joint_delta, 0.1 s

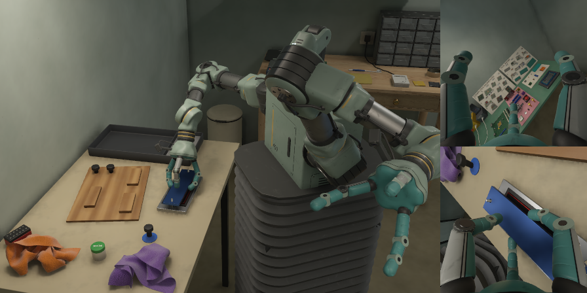R joints 76 75 -93 139 -124 54 -7, 376 -205 48, 30 51 -81, -40 -70 -59, 54, tips 0 -30 145, 34 16 146, -34 16 146. L joints 144 13 65 133 60 144 84, 245 600 480, 87 49 -7, 48 -87 -13, 142, tips 0 82 147, 71 -41 147, -71 -41 147. Torso joints 294. Base. Camera 601 1049 915, -25 -83 -49, -96 29 -2

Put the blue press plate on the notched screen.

R500502501499505497498485t500498500i492499498m508499498 B500500500
